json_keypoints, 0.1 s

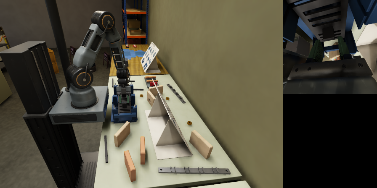R 292 92 108, 1 -38 -92, 100 -1 1, 41. Base. Camera 314 -783 682, 9 86 -51, 100 -10 2
{"arm": {"points": [290.6, 138.0, 219.1, 261.4, 92.4, 107.8, 322.3, 91.9, 108.6]}, "base": [0.0, 0.0, 0.000]}

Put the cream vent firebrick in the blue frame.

{"arm": {"points": [290.8, 136.9, 238.3, 259.2, 97.4, 124.6, 324.4, 88.4, 128.7]}}
